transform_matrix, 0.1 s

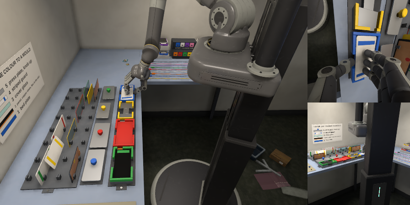R 511 -157 43, 36 15 -92, 85 36 39, 24, tips 0 -24 176, 30 23 178, 0 24 179, -30 23 178. Base. Camera 82 784 712, 24 -77 -59, -95 -32 4
matrix: -0.389 0.849 0.357 0.511 0.921 0.359 0.150 -0.157 -0.001 0.388 -0.922 0.043; gripper: 0.024; thumb: 0.000 -0.024 0.176; index: 0.030 0.023 0.178; middle: 0.000 0.024 0.179; ring: -0.030 0.023 0.178
base: 0.000 0.000 0.000

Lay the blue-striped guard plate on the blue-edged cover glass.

matrix: -0.390 0.856 0.339 0.511 0.921 0.363 0.143 -0.157 -0.001 0.368 -0.930 0.055; gripper: 0.029; thumb: 0.000 -0.028 0.177; ring: -0.030 0.023 0.179
